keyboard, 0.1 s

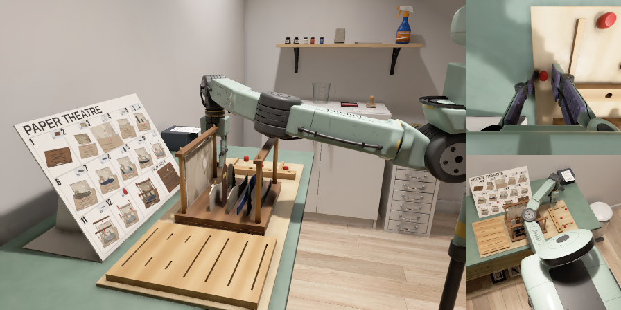R -57 380 1105, 0 100 0, 96 -1 -27, 30. Base. Camera 1229, 0 31 95, 100 0 0

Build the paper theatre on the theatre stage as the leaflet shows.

> x21
